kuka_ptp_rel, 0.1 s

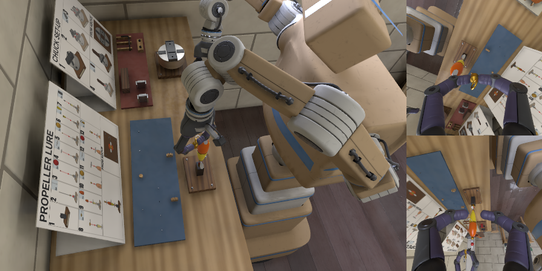R joints 116 47 -81 133 -67 22 23, 317 -131 216, 11 49 -87, -97 24 1, 20, tips 0 -18 130, 0 19 131. L joints 143 -2 -121 79 -70 55 16, 398 96 264, 1 0 -100, 87 49 1, 10, tips 0 14 130, 0 -13 131. Torso joints 445. Base. Camera 507 486 944, -17 -52 -84, -98 20 8

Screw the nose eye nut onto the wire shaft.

R: PTP_REL {A1 -0.22, A2 -0.03, A3 -0.12, A4 0.02, A5 0.06, A6 -0.25, A7 -0.09}
L: PTP_REL {A1 0.81, A2 -1.15, A3 0.81, A4 -0.21, A5 0.29, A6 1.22, A7 4.01}
L: GRIP(0.0)
SET_torso({t1 1.3})
